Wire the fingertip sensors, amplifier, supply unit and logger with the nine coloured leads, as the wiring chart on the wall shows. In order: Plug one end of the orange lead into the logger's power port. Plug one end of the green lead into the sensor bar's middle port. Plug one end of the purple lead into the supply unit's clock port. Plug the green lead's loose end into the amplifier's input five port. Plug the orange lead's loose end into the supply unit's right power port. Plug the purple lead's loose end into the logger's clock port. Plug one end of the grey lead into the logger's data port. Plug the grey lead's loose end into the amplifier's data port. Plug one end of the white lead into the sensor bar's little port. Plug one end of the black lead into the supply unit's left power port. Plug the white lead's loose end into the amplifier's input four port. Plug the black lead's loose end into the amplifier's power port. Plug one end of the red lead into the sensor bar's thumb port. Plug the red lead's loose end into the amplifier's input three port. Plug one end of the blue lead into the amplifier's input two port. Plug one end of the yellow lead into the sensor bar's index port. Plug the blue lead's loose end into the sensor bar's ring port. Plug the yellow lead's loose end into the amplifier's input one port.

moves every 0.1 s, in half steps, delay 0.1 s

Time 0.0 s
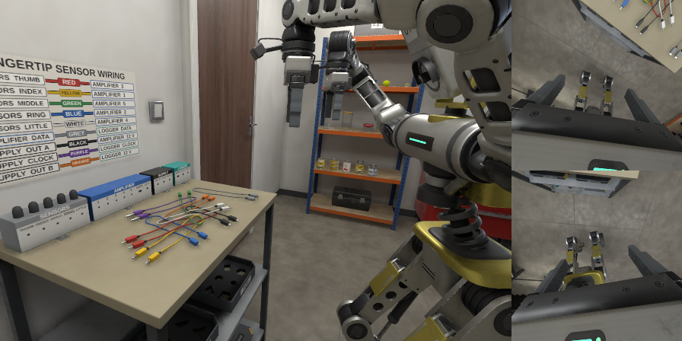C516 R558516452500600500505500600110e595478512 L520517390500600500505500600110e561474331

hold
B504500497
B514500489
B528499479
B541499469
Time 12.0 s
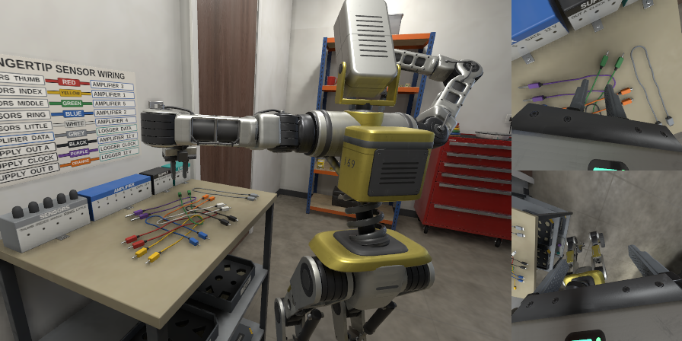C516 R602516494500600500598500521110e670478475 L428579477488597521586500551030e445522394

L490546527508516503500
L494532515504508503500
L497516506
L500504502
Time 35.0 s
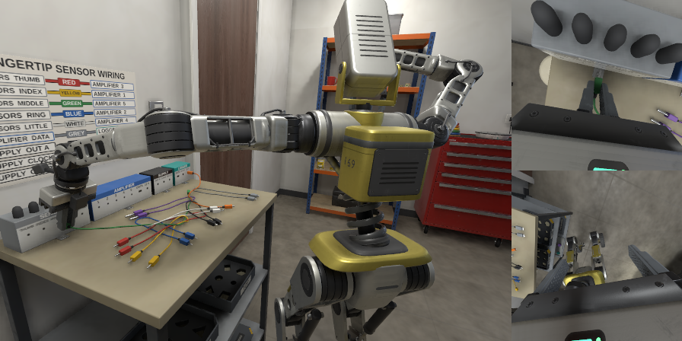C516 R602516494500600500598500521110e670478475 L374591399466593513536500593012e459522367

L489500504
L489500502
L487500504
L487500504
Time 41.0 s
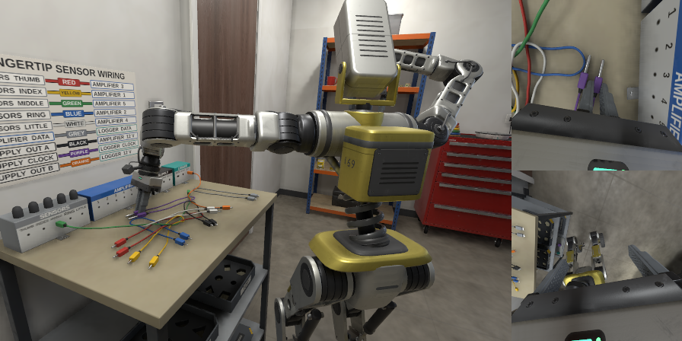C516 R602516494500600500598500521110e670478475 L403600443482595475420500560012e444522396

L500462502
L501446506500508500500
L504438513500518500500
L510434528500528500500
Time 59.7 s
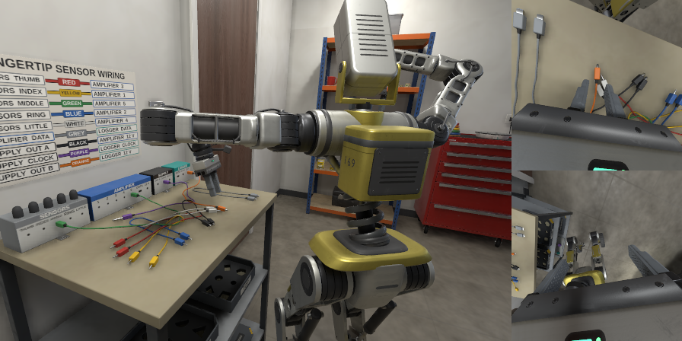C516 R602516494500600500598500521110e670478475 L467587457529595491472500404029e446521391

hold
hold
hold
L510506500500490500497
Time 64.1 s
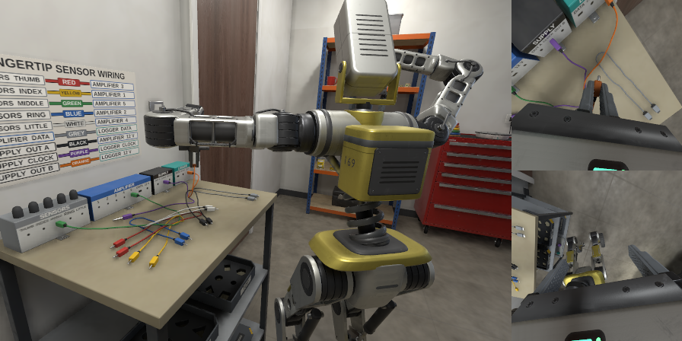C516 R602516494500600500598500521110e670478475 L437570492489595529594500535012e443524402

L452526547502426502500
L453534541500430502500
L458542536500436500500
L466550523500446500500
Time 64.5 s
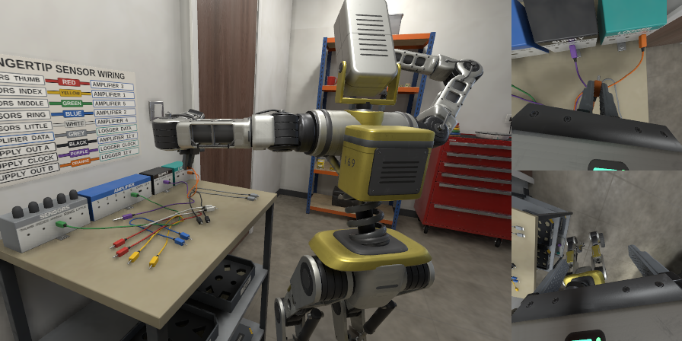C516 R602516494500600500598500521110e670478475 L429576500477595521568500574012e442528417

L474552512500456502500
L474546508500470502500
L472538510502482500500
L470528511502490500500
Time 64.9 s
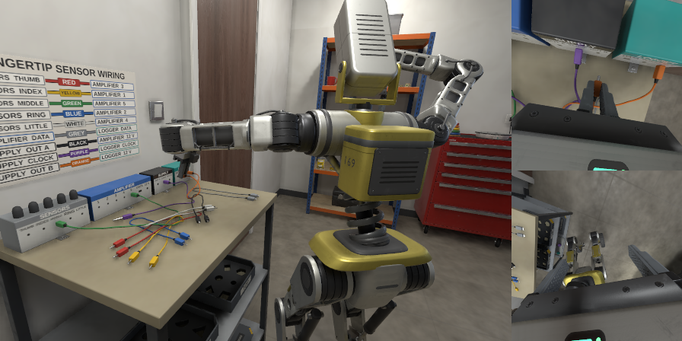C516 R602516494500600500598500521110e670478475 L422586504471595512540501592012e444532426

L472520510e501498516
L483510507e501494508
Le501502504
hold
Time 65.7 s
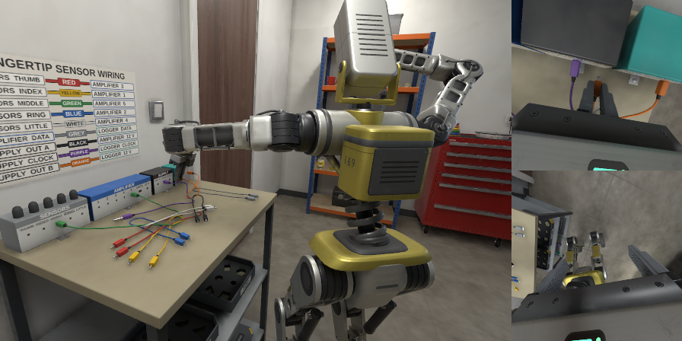C516 R602516494500600500598500521110e670478475 L416591506471595511536500593012e444533429

L488502496506500515500
L486502496507500519500
L486504498507502519500
L488504498506502515500
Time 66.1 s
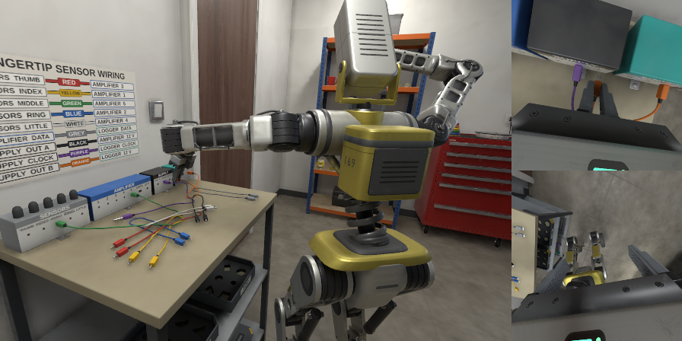C516 R602516494500600500598500521110e670478475 L414591505461591515536500593012e444533426

L490502500
L489500504502500502500
L489500504
L489498504
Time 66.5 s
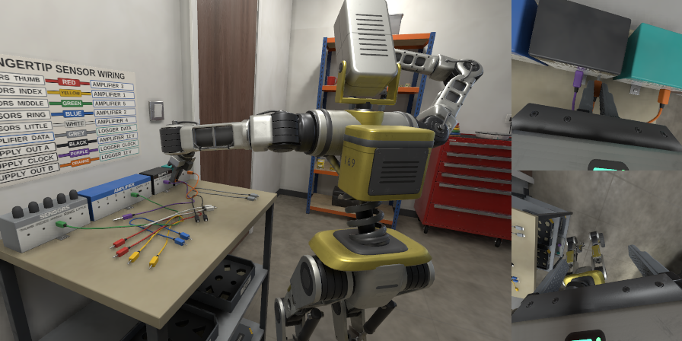C516 R602516494500600500598500521110e670478475 L412591506456588517536500593012e444533425

L487500504
L485500504
L483500505
L481500507
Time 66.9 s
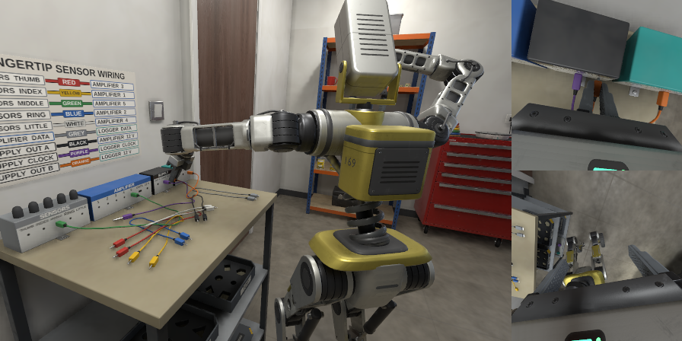C516 R603516494500600500598500521110e670478475 L411591506457589517537500593012e444534426

L479500507
L479500507
hold
hold
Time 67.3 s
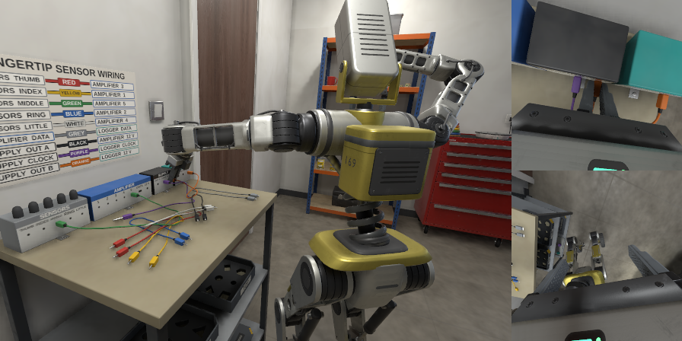C516 R603516494500600500598500521110e670478475 L410591507458589516536500593012e444534427

hold
L491500503
L498500500501500504510
L498500498502500502500
hold
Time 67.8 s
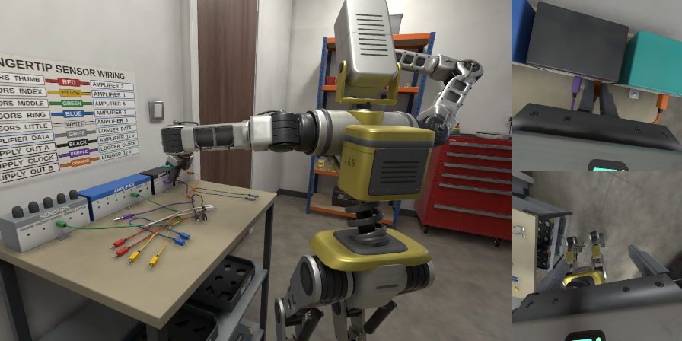C516 R602516494500600500598500521110e670478475 L410591507456588517536500593020e444534427

L502500500
L502498500
L509486497
L515468492500498500500
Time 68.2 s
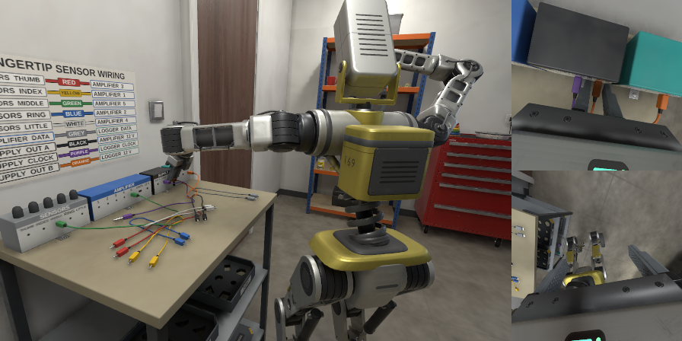C516 R602516494500600500598500521110e670478475 L410591507456588517536500593022e444534426

L523450485500494500500
L526442478500488498500
L516448450499478496500
L504462422497468495503
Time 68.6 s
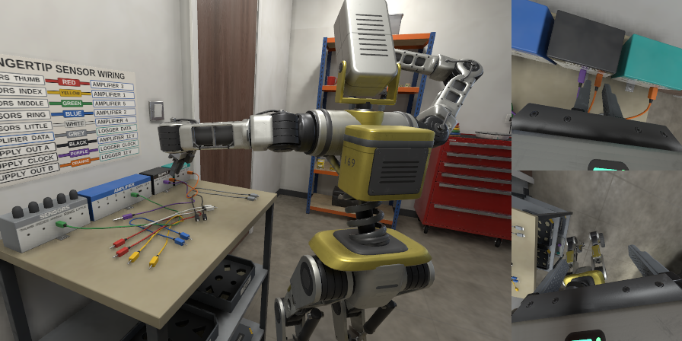C516 R602516494500600500598500521110e670478475 L414582503456588515532500595022e443531423

L488482399497458493500
L478498387499448492500
L471504378499440492500
L471504376500436490505
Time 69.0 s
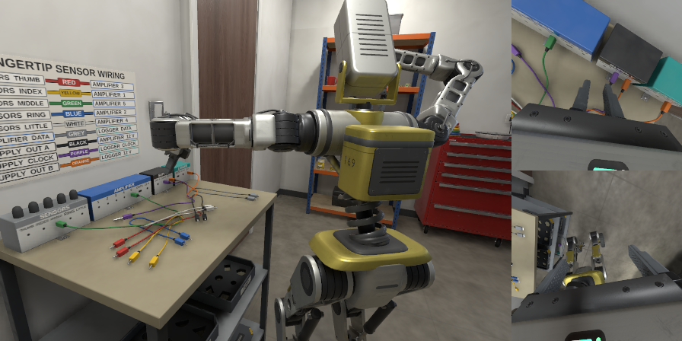C516 R602516494500600500598500521110e670478475 L412577484458591502503500600025e442527411

L473504376502436490500e509480435
L473506378504436490500e513482433
L474508382503442492500e514488437
L475510391503448492500e517486446
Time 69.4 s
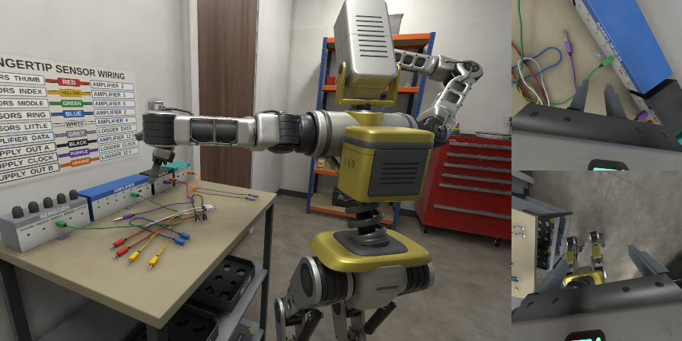C516 R602517494500600500598500521110e670479475 L407578457467593485457499590030e444522396

L478528411503458494500
L480544434503468496500
L484548461500480498500
L489540480500490498500
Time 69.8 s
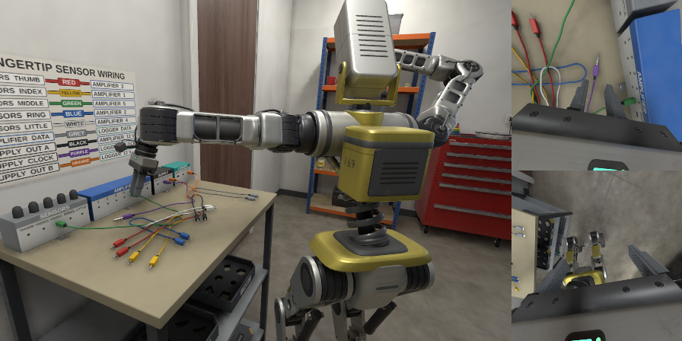C516 R602516494500600500598500521110e670478475 L402582439477595479432500574030e448520387

L495524493500496500500
hold
hold
hold
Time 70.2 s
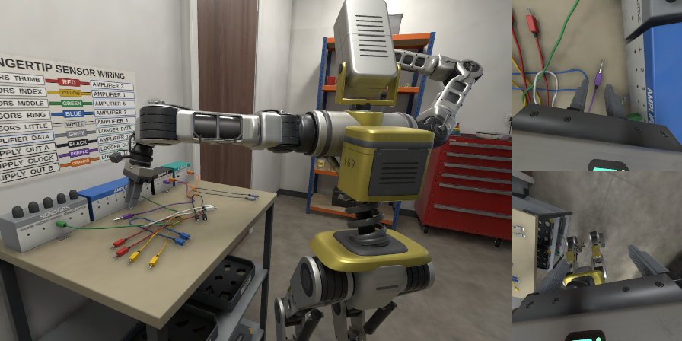C516 R602516494500600500598500521110e670478475 L400589435479595477427500568030e447520387

L496518501500502500497
L492534501500504500495
L492542499
L492538497
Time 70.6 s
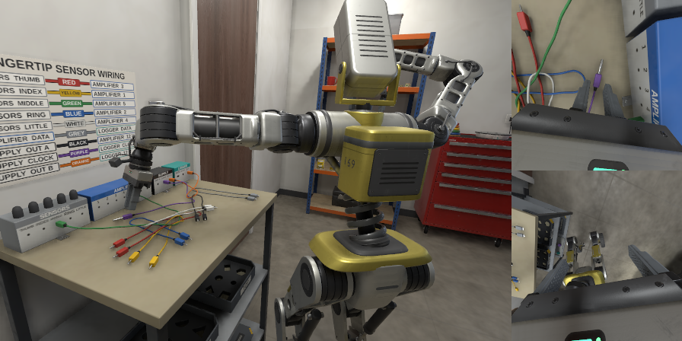C516 R602516494500600500598500521110e670478475 L399594435478595477428500569025e447520388

L493530495
L495522495
L499512496
L500502498500500500475
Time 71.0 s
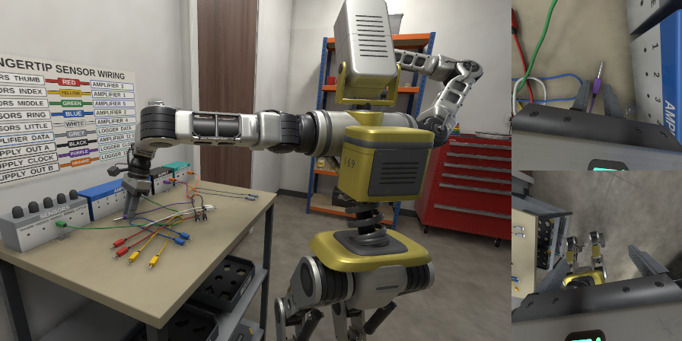C516 R602516494500600500598500521110e670478475 L398600434478595477428500569025e446521390

L500500500
hold
hold
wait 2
L500480500
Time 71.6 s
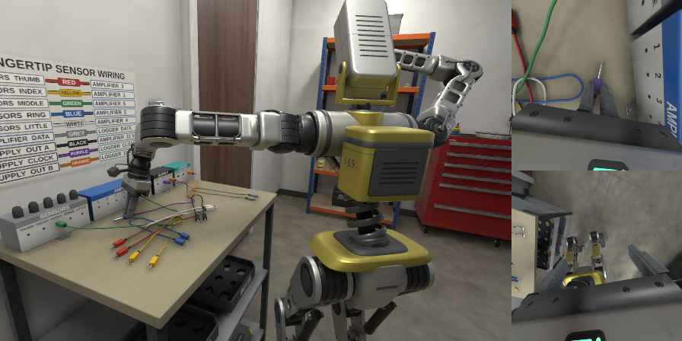C516 R602516494500600500598500521110e670478475 L398600434478595477428500569012e446521390

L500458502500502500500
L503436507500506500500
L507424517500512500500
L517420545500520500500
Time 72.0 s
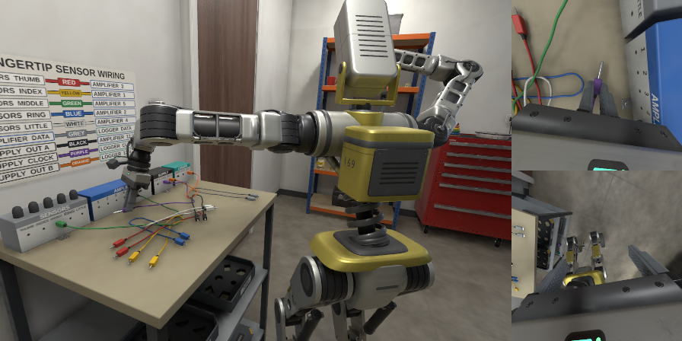C516 R602516494500600500598500521110e670478475 L398592435478595478430500571012e447520388

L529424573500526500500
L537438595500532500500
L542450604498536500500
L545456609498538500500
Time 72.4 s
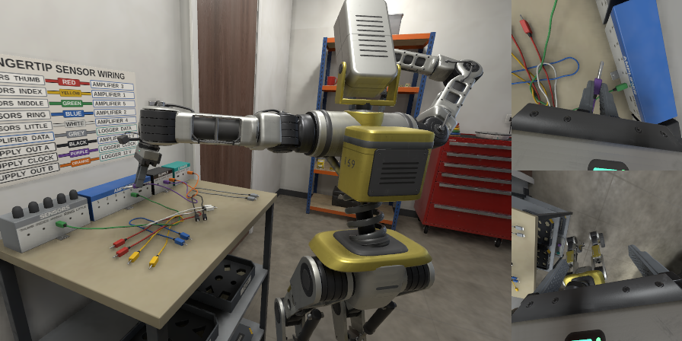C516 R602516494500600500598500521110e670478475 L404576449474595483444499583012e446521392

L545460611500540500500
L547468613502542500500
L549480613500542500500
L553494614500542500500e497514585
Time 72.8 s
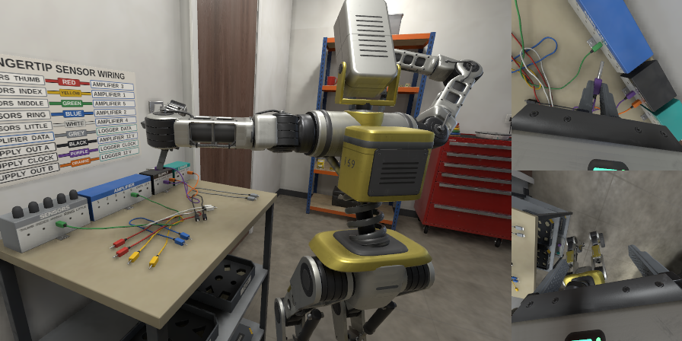C516 R602516494500600500598500521110e670478475 L413567472470595491471500596013e443525407

L555508614500544500500e503510584
L555518612502542500500
L555526610500540500500
L556532608500538500500
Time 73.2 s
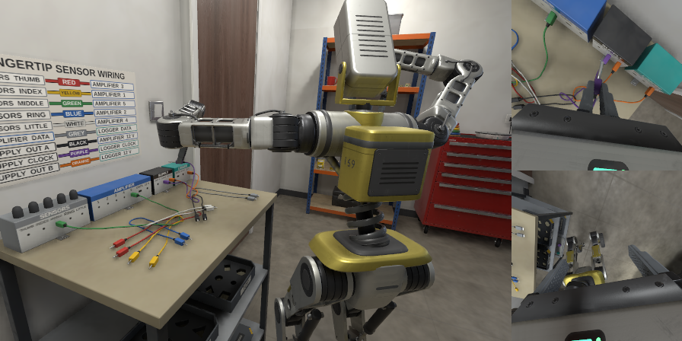C516 R602516494500600500598500521110e670478475 L425568497469595500502500600012e443528425

L552538606502534500500
L538554589502530500500
L517570570502526500500
L489572543502518500500
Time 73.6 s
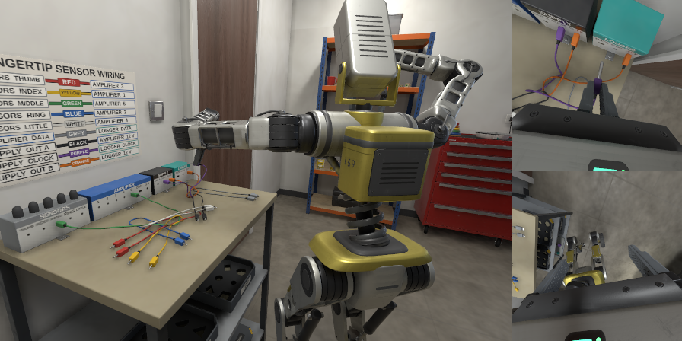C516 R602516494500600500598500521110e670478475 L436577519470595508527501596012e448533443

L470562524502510500500e508514513
L463542514
L468524511
L483510505500500500500
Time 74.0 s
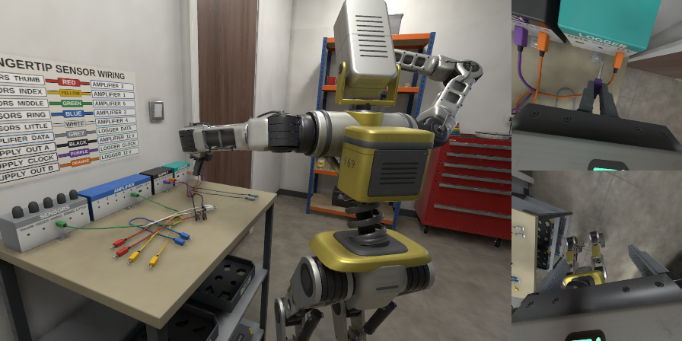C516 R602516494500600500598500521110e670478475 L431590526471595511536500593012e451536447

hold
hold
L498500498
L495500495
L493500493
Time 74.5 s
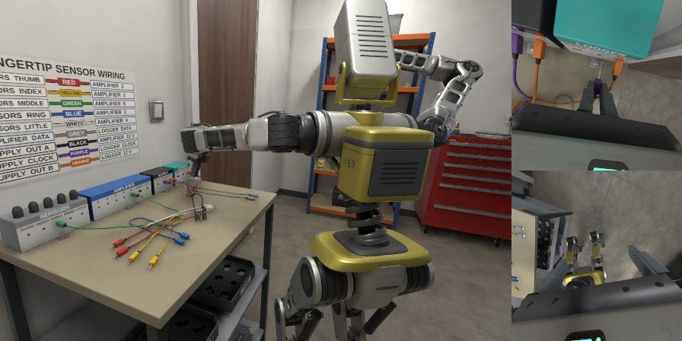C516 R602516494500600500598500521110e670478475 L429591526471595511536500593012e451537448

L493500493
L491500494
L490500498
L489500502
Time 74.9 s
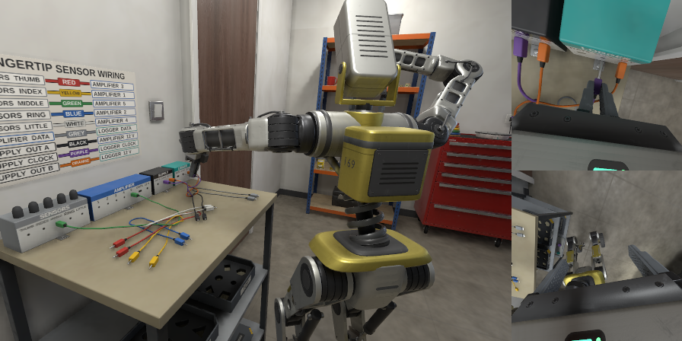C516 R602516494500600500598500521110e670478475 L427591525471595511536500593012e451537447

L491500505
L491498505
L489498504
L487498504
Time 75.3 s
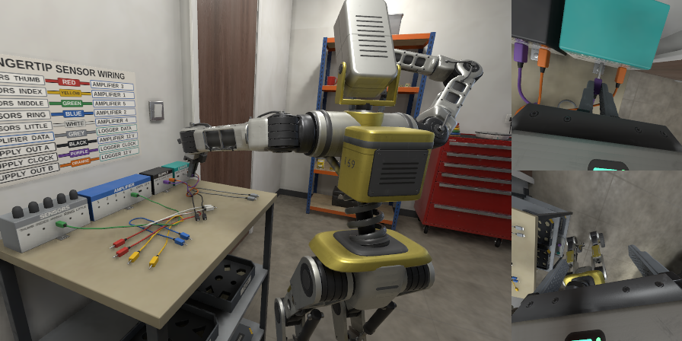C516 R602516494500600500598500521110e670478475 L426591525471595511536500593012e451537448

L487498504
L487498504
L487498504
L485498504
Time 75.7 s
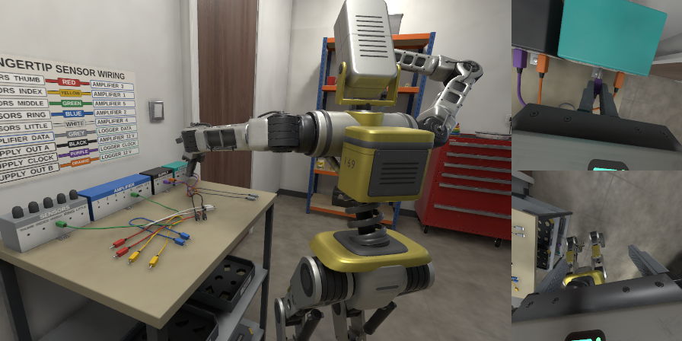C516 R603516494500600500598500521110e670478475 L423591526472595511536500593012e452537449

L485498504
L487498504
L485498506
L481500505
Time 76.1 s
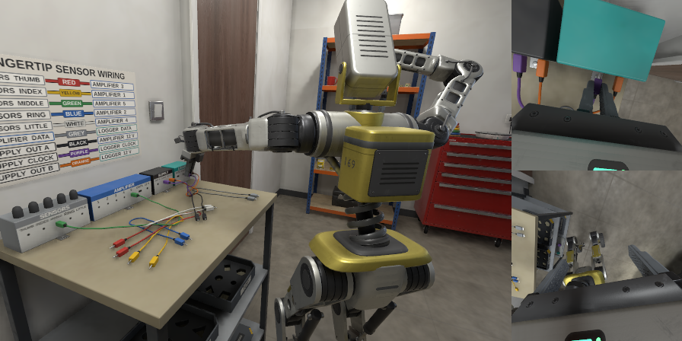C516 R603516494500600500598500521110e670478475 L422591527472595511536500593012e453537451

L479500507
L477500506
L479500507502500502500
L481500505
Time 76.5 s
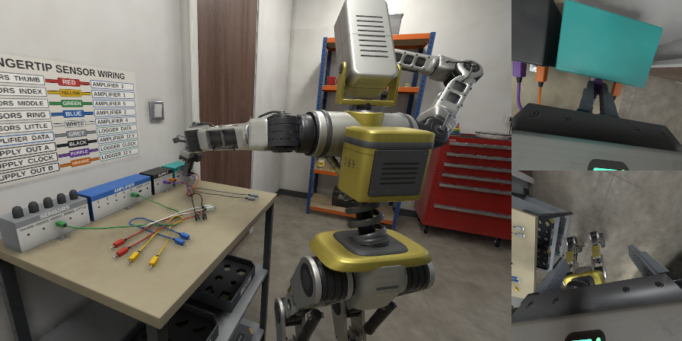C516 R603516494500600500598500521110e670478475 L420591528472595511536500593012e454537452

L481500505
L479500507
hold
L479500507
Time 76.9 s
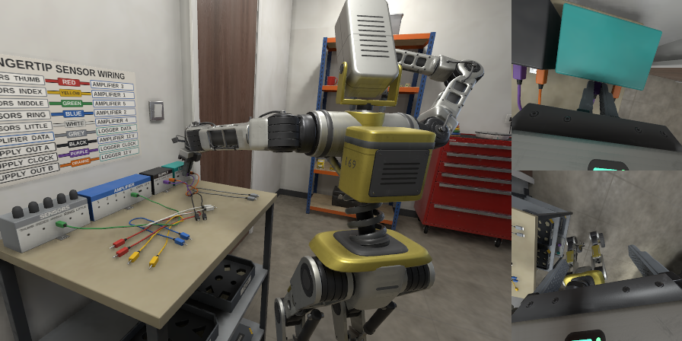C516 R603516494500600500598500521110e670478475 L419591528473596510536500593012e455536454

hold
hold
L487500504
L496500499503500505510
L498500500
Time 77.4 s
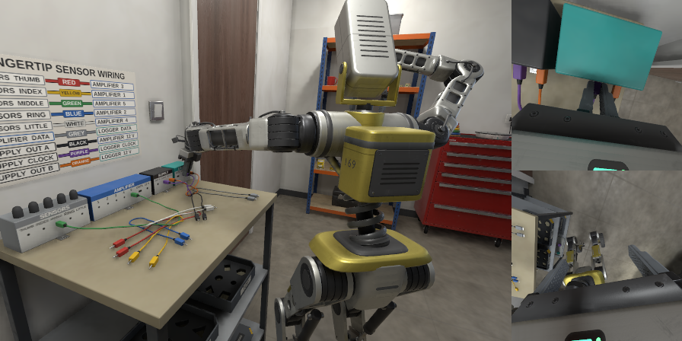C516 R603516494500600500598500521110e670478475 L419591528472596510536500593014e454536454

hold
hold
L502498498
L505484497
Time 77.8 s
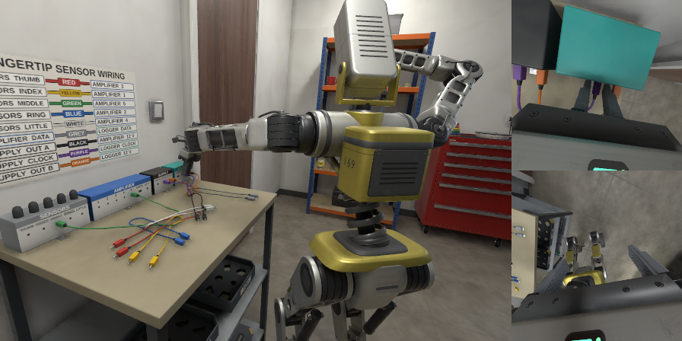C516 R602516494500600500598500521110e670478475 L419591528471595511536500593022e454537452

L511466496
L515456496500504500500
L517456495500512500500
L524458492500522500500
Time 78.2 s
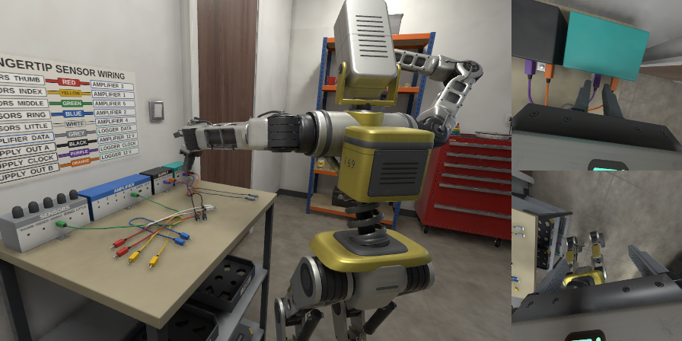C516 R602516494500600500598500521110e670478475 L421584527471595512538500592022e452535450

L532462489500532500500
L543470487500544500500e480486460
L552480482500552500500
L560490477498560498500
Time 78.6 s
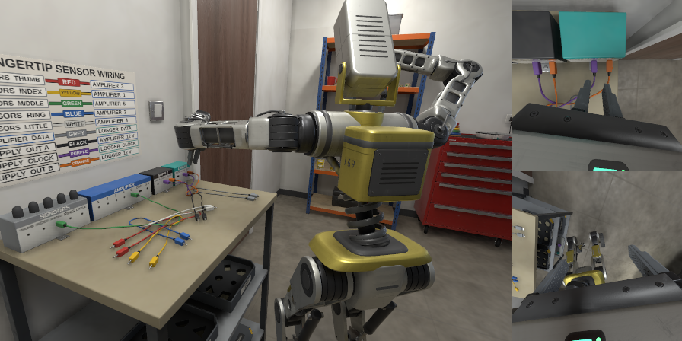C516 R602516494500600500598500521110e670478475 L429576525475595519562500579022e449532444

L564498478498566498503
L562504478500570500500
L560504477500570500500
L558504479500568498500
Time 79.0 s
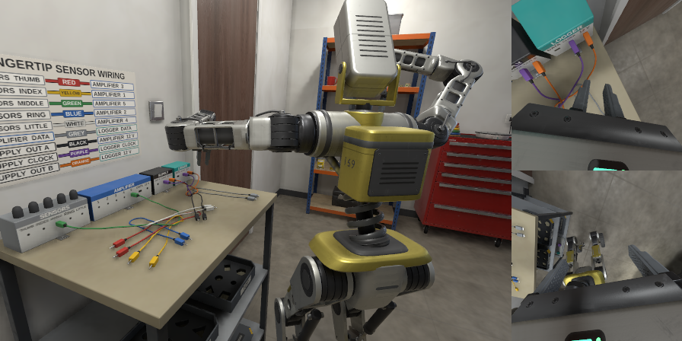C516 R602516494500600500598500521110e670478475 L442576520487595529591501540025e445532433

L558502481500568498504
L556504479498570500500
L554502478498570500500
L554502478500568498500e498494489
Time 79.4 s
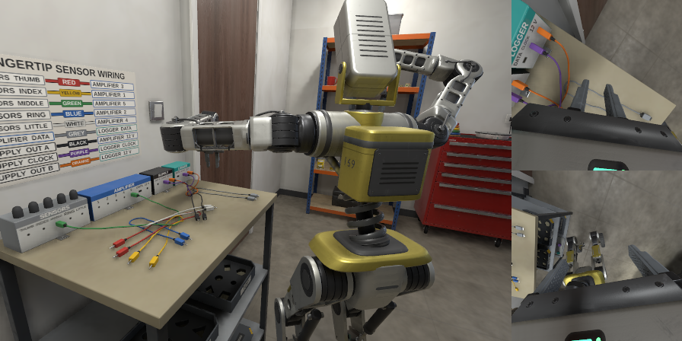C516 R602516494500600500598500521110e670478475 L455576515503595531600500490029e444532427

L554504476500568498504e498494489
L555502474500570500500
L554502476500570500500
L554502476500570500500
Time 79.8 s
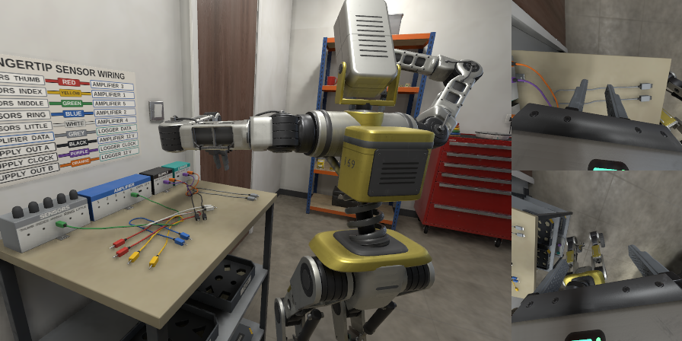C516 R602516494500600500598500521110e670478475 L466577510518595526582500443033e443531425

L555504474500570500500
L555504472500568500500
L555504470500568500500
L558504469500570500500
